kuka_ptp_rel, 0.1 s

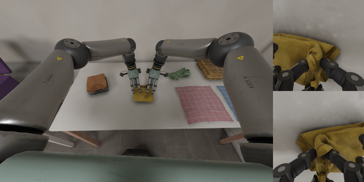R joints 101 9 -129 61 -55 42 -32, 625 -74 56, -18 23 -96, -98 -4 17, 1, tips 0 -11 144, 23 78 145, 0 8 145, -23 77 146. L joints 96 5 -116 54 -66 34 -33, 623 24 55, -16 -22 -96, 98 4 -17, 0, tips 0 10 144, 23 -78 145, 0 -8 145, -23 -78 145. Torso joints 692. Base. Camera 132 3 612, 61 3 -79, 4 -100 0

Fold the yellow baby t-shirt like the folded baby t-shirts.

R: PTP_REL {A1 0.01, A2 0.25, A3 0.19, A4 0.44, A5 0.12, A6 -0.49, A7 0.13}
R: GRIP(0.0)
L: GRIP(0.0)
